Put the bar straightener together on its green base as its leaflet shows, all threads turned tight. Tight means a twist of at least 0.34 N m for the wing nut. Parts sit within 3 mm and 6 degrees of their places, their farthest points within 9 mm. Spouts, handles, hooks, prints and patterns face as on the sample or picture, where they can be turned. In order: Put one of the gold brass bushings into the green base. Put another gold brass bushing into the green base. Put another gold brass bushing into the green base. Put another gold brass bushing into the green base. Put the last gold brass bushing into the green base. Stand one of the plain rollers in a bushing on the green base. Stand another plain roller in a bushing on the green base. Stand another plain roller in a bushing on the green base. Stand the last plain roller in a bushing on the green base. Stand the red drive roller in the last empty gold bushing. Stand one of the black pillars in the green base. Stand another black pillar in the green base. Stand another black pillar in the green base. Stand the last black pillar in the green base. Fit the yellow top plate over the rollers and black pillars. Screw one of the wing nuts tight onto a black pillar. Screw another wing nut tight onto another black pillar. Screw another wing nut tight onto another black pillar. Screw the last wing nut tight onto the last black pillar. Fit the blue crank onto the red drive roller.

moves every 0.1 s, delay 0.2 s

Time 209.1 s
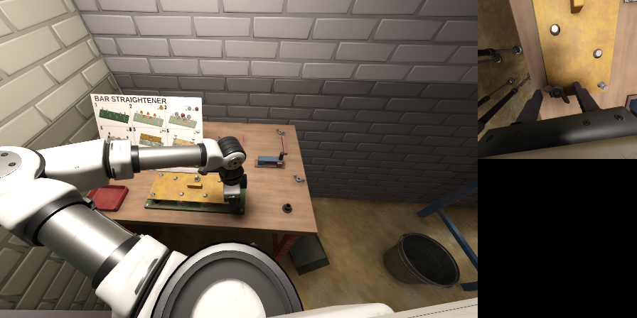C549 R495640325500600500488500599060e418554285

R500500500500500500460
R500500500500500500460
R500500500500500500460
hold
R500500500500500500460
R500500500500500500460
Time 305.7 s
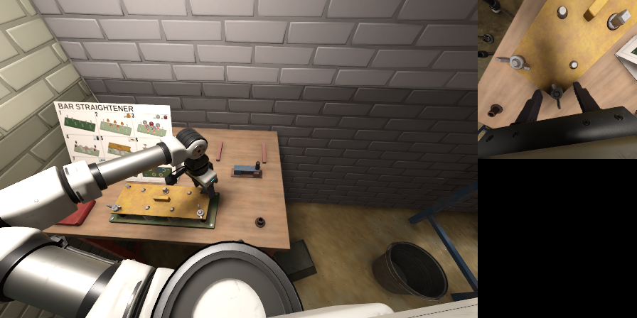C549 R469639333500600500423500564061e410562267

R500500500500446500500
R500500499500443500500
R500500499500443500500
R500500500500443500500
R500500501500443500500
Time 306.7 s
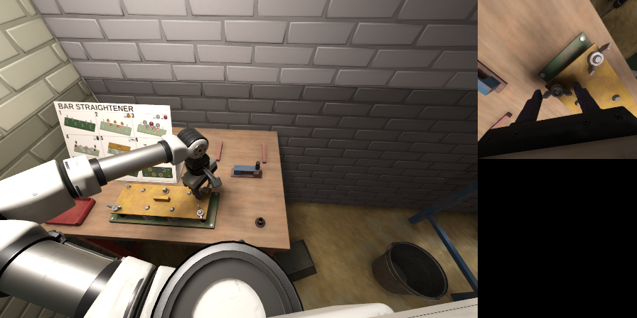C549 R470639333500600500454500411061e412558268

R500500500500443500500
R500500500500443500500
R500500500500443500500e500497499
R500500500500443500500
R500500500500443500500
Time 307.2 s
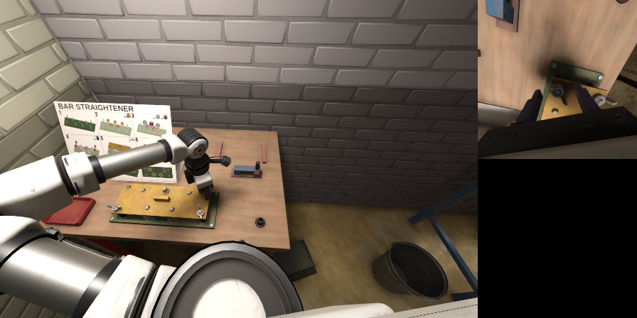C549 R470639333500600500550500413061e412555268

R500500500500443501500
R500500500500443501500
R500500500500443500500
R500500500501443500500
R500500500500443500500e501495500
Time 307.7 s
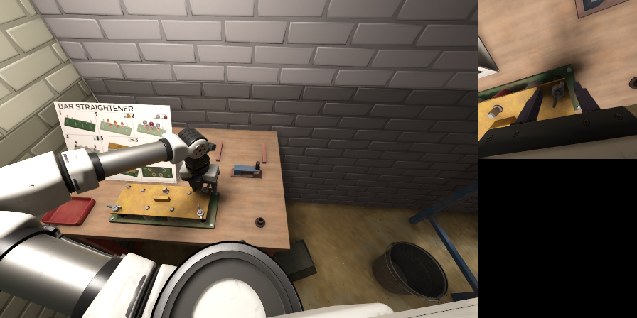C549 R470639333500600500600500496061e413552269

R500500499500443500500
R500500500500443500500
R500500500500443500500e499504499
R500500500500443500500e496513498
R500500500500443500500
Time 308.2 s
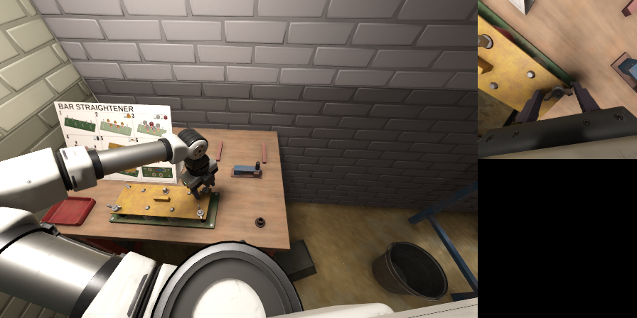C549 R470639333500600500557500582061e414549269

R500500500500443500500
R500500500500443500500
R500500500500446500500e502495501
R500500500500465500500
R500500500500486500500
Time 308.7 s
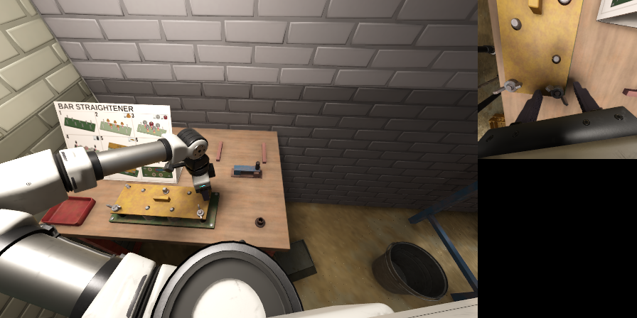C549 R470639333500600500462500592061e414550269

hold
R500500500500500500460
R500500500500500500460
R500500500500500500460
R500500500500500500460
R500500500500500500460
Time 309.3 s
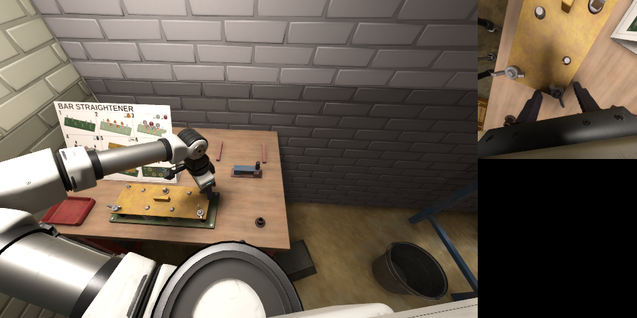C549 R470639333500600500443500582058e414549269

R500500500500500500471
hold
hold
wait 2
R500500501500523500500
R500500501500545500500
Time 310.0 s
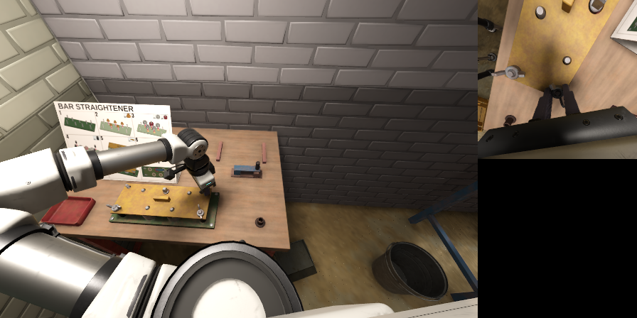C549 R470639333500600500443500582021e414549269

R500500501500556500500
R500500500500557500500
R500500500500557500500
R500500500500557500500
R500500500500557500500
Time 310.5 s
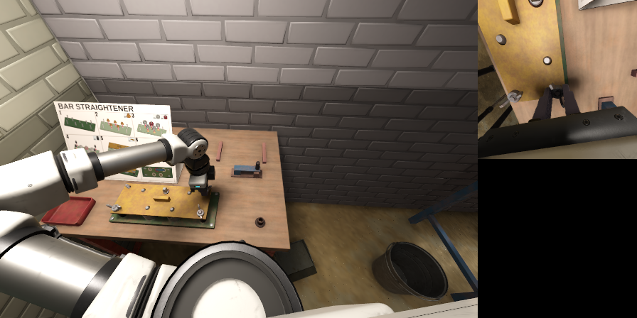C549 R470639333500600500509500600021e413551269

R500500500500557500500
R500500499500557500500e497509498
R500500499500557500500
R500500499500557500500
R499500499500557500500
